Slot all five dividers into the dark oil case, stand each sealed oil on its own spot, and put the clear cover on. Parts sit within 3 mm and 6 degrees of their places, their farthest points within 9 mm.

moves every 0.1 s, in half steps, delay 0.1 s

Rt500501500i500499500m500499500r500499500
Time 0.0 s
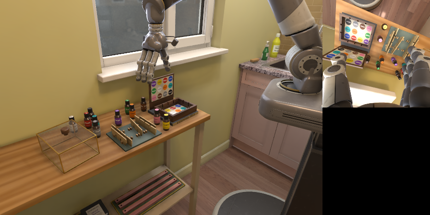C527 R493573478500600500444500417153t500408676i530590678m500590678r470590678e583468457

R496492493500504500500t500509500i500491500m500491500r500491500
R490480480500512500500t500512500i500488500m500488500r500488500
R487480470500522500500t500511499i500489499m500489499r500489499
R488488468500530500500t500508499i500490499m500490499r500490499
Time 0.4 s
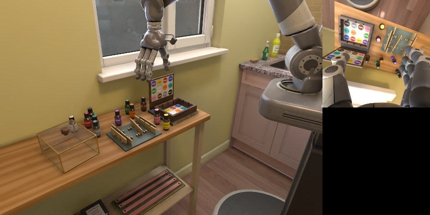C527 R492570476500600500439500421139t500417677i530580679m500580679r470580679e583468456

R486494469498536501500t500507500i500489500m500489500r500489500
R486498469498536501500t500506500i500488500m500488500r500488500
R487500470498536501500t500507500i500488500m500488500r500488500
R487500470498536501500t500507499i500488500m500488500r500488500
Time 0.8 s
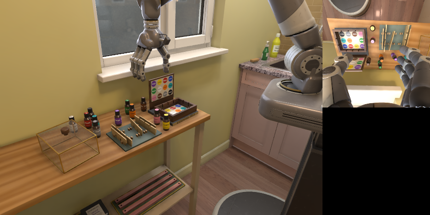C527 R489569469499600499422499437120t500425676i530568678m500568678r470568678e582468453

R487500470501536502500t500508499i500488500m500488500r500488500
R486500469501536502500t500509500i500488500m500488500r500488500
R486500469498536501500t500510500i500488500m500488500r500488500
R487500470498536501500t500511500i500488500m500488500r500488500
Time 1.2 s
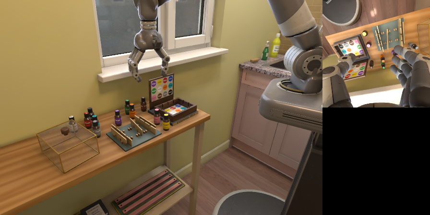C527 R486569462498600500408498462097t500433676i530553678m500553678r470553678e580469450

R487500470499536503500t500511500i500488500m500488500r500488500
R487498470501536502500t500511500i500488500m500488500r500488500
R487498470500536500500t500510500i500488500m500488500r500488500
R487500470498536501500t500512500i500488500m500488500r500488500
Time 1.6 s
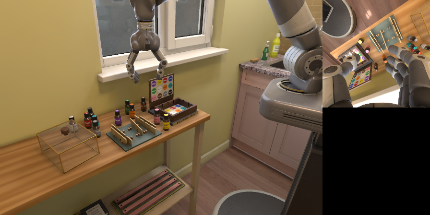C527 R483569456497600500401497490071t500445676i530539678m500539678r470539678e578470446

R487502470499536503500t500512500i500488500m500488500r500488500
R487502470501536502500t500512500i500488500m500488500r500488500
R486502469501536502500t500512500i500489500m500489500r500489500
R487504470501536502500t500512500i500495500m500495500r500495500
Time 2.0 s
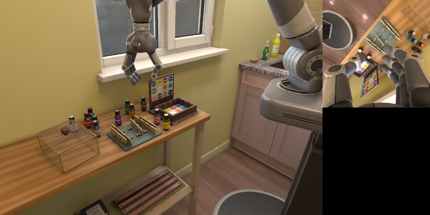C527 R479569448497600501402497522041t500459676i530523678m500523678r470523678e576471442

R487506470500536500500t500513500i500496500m500496500r500496500
R487508470498536501500t500513500
R486510473501536502500t500512500
R488512472501536502500t500504498i500497499m500497499r500497499
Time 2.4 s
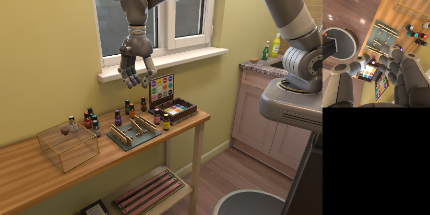C527 R476571442496600502412496548021t500474676i530518678m500518678r470518678e574473438

R489516474501536502500t500504500i500499500m500499500r500499500
R488518477501536502500t500505498i500498499m500498499r500498499
R488518477501536502500t500511496i500495498m500495498r500495498
R490520476501536502500t500501500i500499500m500499500r500499500
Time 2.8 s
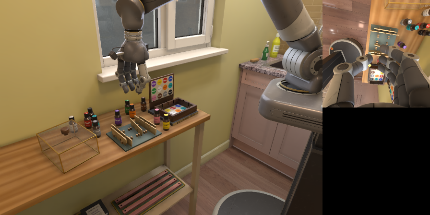C527 R474574436496600504430495571013t500480675i530516678m500516678r470516678e571476433

R491524477501536502500t500504499i500498500m500498500r500498500
R492526482500536500500t500497502i500504501m500504501r500504501
R493526483500536500500i500503501m500503501r500503501
R493526483501536502500t500497502
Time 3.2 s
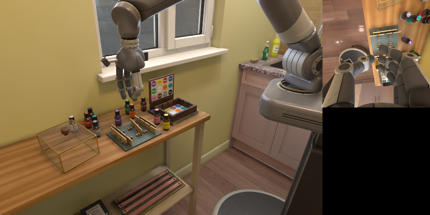C527 R472580432498600505452494588010t500483674i530516678m500516678r470516678e567479429

R494528485501536502500
R495528487501536502500
R496530489501536502500
R496530489500536500500
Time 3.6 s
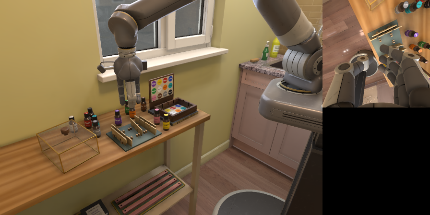C527 R470586428499600507479493598014t500480676i530517678m500517678r470517678e564483424

R495532491500536500500
R495532491503536501500
R498532492503538501500
R498530492500538500500
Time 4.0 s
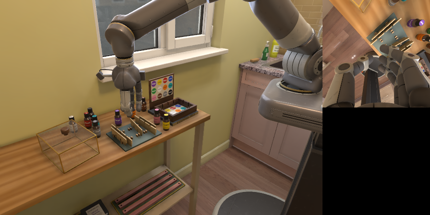C527 R469593426501600508507492599014t500480676i530517678m500517678r470517678e561488420

R497532495500536500500
R497532495500536500500
R498532497503536501500
R498532497503536501500
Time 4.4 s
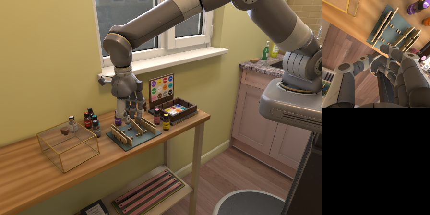C527 R468600425503600508536492593014t500480676i530517678m500517678r470517678e558493417

R498532497500536500500
R498532497500536500500
R499534498500536500500
R500536500500536500500
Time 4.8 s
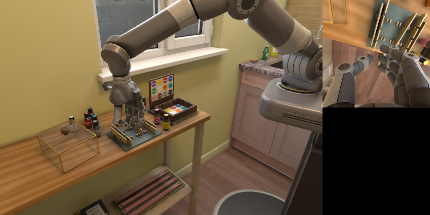C527 R468608424506600507560491579014t500480676i530517678m500517678r470517678e555498414

R500538500502530499500
R500540500502520499500
R499530498500510500500
R500512500
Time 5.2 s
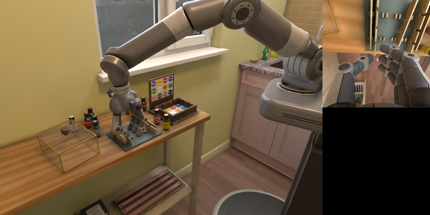C527 R468616424508599507574490566014t500480676i530517678m500517678r470517678e551504412

hold
hold
R500502500
R500510500
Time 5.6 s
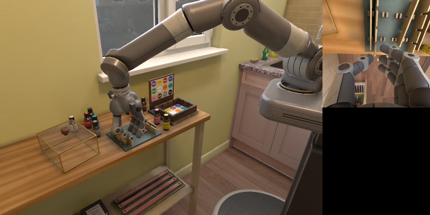C527 R468617424508599507575490565014t500480676i530517678m500517678r470517678e551505412

R500520500
R500528500
R500530500
R501528502
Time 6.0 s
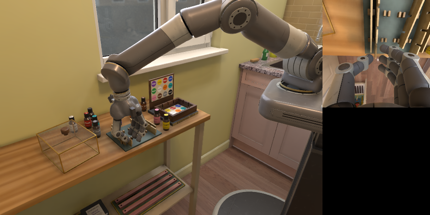C527 R468621424508599507575490566014t500480676i530517678m500517678r470517678e550507412

R501522502
R500512500
hold
hold
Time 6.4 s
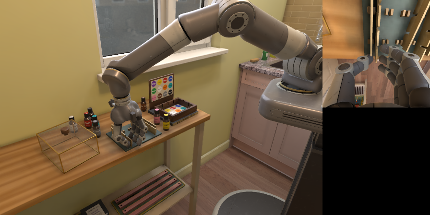C527 R468626424508599507575490566014t500480676i530517678m500517678r470517678e549510411

Rt500507500m500491498
hold
Rm500491498
Rm500495498
Rt500504499m500493497
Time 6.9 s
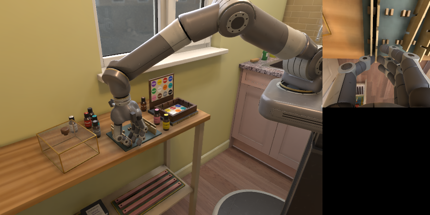C527 R468626424508599507575490566002t500485676i530517678m500510677r470517678e549510411

Rt500505499m500490496
Rt500506498m500489495
Rt500507498
Rt500508497m500489495
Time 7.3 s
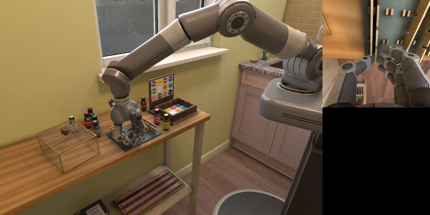C527 R468626424508599507575490566000t500486677i530517678m500509676r470517678e549510411

Rt500509496
hold
hold
R501492502
R501484502
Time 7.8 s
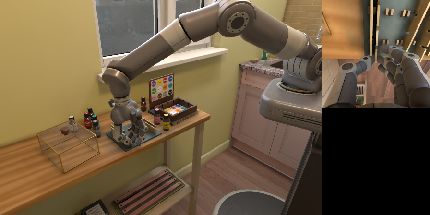C527 R468626424508599507575490566000t500487676i530517678m500509676r470517678e549510411

R500480500
R500482500
hold
hold
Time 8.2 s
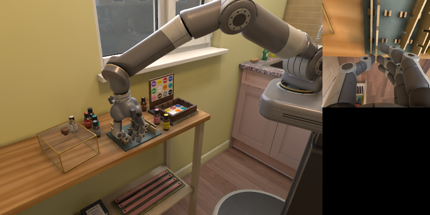C527 R468623424508600507575490566000t500487676i530517678m500509676r470517678e550508412

R500500500
hold
R501500502
R510500508499500503500
R519500517499500505500
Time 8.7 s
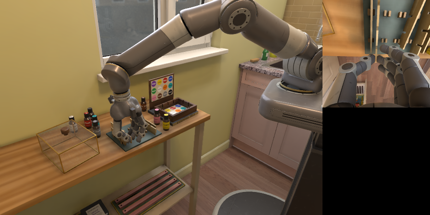C527 R468622424508599507575490566000t500487676i530517678m500509676r470517678e550508412

R523500519497500507500
R521500516497500507500e516474500
R512500509
hold
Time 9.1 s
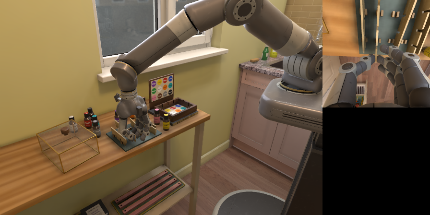C527 R472622428503600505575495566000t500487676i530517678m500509676r470517678e553502412

hold
hold
R500502500
R500504500501500502500
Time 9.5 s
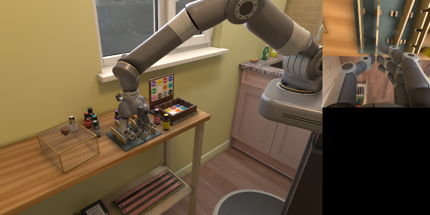C527 R473623428503600505575495566000t500487676i530517678m500509676r470517678e553501412

R500508500
R500510500
R501514502
R501514502
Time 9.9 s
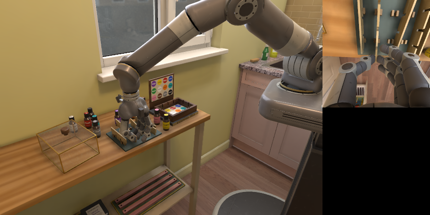C527 R473624428502600505575495566000t500487676i530517678m500509676r470517678e553502412

R501510502
hold
hold
R502500499499500498500
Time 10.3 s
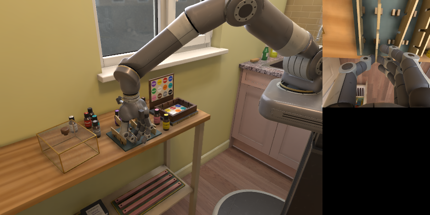C527 R473626428502600505575495566000t500487676i530517678m500509676r470517678e553503411

R502496496496502498500
R502494496491502493500
R503492498489500490500
R505492497487500489500
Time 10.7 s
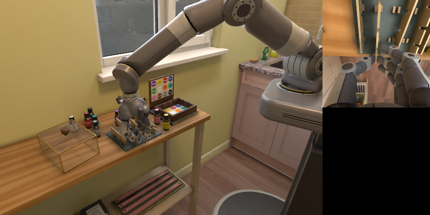C527 R473625427505600501576495565000t500487676i530517678m500509676r470517678e552503413

R507494496486500488500
R507494496486500488500
R504496495487500489500
R501498497491500493500
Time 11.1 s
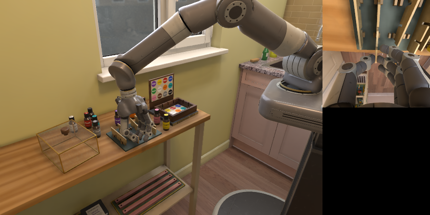C527 R475623426514599491575495566000t500487676i530517678m500509676r470517678e549504419

R500500500
R502502499499500498500
hold
hold
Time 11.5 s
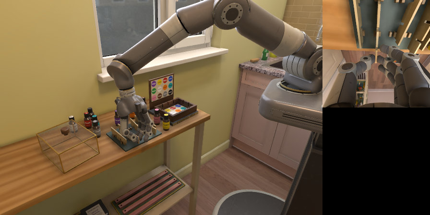C527 R475623425516598489575495566000t500487676i530517678m500509676r470517678e548506421

hold
R502510499506500506500
R502518499511500510500
R502512499
hold
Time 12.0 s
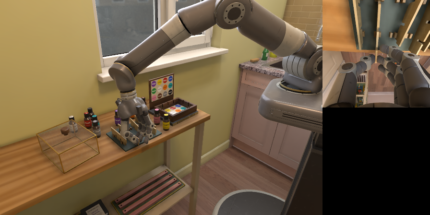C527 R475625425514599491575495566000t500487676i530517678m500509676r470517678e549505418

hold
hold
R502500499501500502500t500501500m500498499
R499500503t500501500m500499500
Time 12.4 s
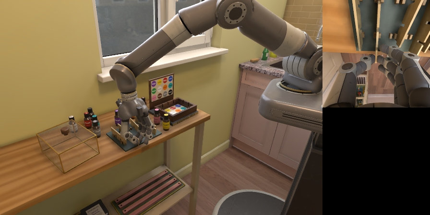C527 R475626425512599493575495566000t500487676i530517678m500509676r470517678e549505418

R489496513505500504500t500499500i500501500m500501500r500501500
R479494524509500507500t500498500i500503500m500501500r500503500
R475494529512498509500t500497499i500504500m500502499r500504500
R471496533513498511500i500502500m500502500r500502500
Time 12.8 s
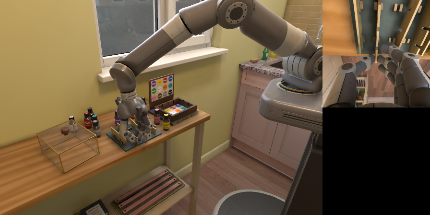C527 R473625428509600497575495566003t500485676i530518678m500511677r470518678e549505417

R470498536509500507500i500498500m500502500r500498500
R470502536504500502500t500496500m500503501
R471504533m500504501
R477504528
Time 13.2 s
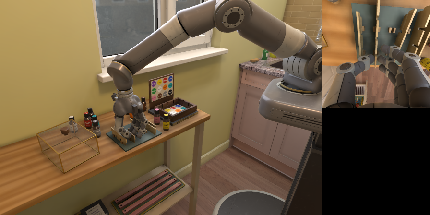C527 R466625436505600504575494566007t500483676i530519678m500513677r470519678e548508418

R488502514t500499500m500503501
hold
hold
hold
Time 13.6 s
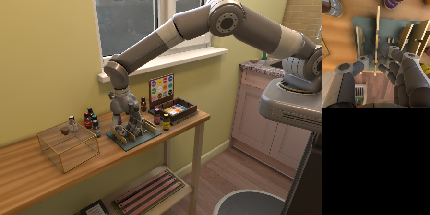C527 R463626440504600504575494566013t500480676i530518678m500517678r470518678e546511421

hold
R491500512
R481500523
R477502528
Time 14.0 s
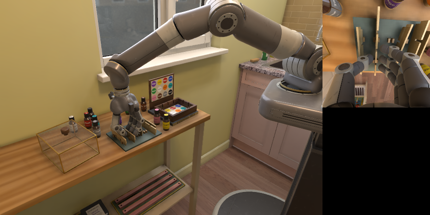C527 R462626440504600504575494566014t500480676i530518678m500517678r470518678e545511421

R479500524
R489500513
hold
hold
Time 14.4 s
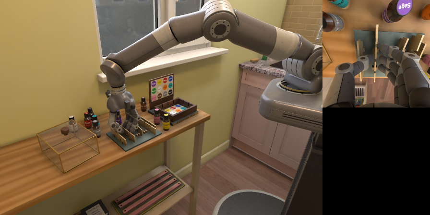C527 R458626445505600504575494566014t500480676i530518678m500517678r470518678e543515425

hold
R500500500t500505500i500495500m500495500r500495500
R497502499
Rt500505500i500495500m500495500r500495500
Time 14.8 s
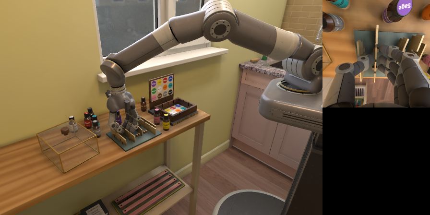C527 R458626445504600504575494566010t500482676i530516678m500515678r470516678e543515425

R500500500t500505500i500495500m500495500r500495500
Rt500505500i500495500m500495500r500495500
Rt500505500i500495500m500495500r500495500
Rt500506497i500497498m500497498r500497498
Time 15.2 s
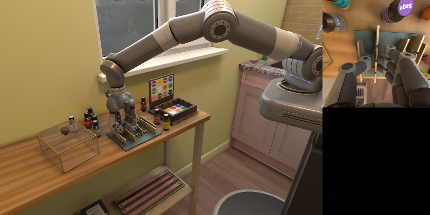C527 R458626445504600504575494566001t500486676i530511679m500510679r470511679e543516425

Rt500513493i500494496m500494496r500494496
Rt500519490i500491495m500491495r500491495
R498500497t500517491
R494500494
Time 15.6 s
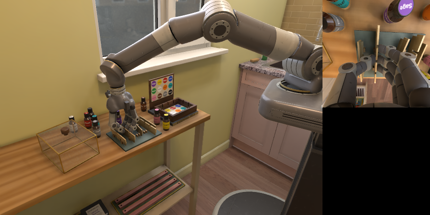C527 R458626445504600504575494566000t500488675i530510678m500510677r470510677e543516425

R491500493
R492500495t500517492m500490496
R494500494
R494498494
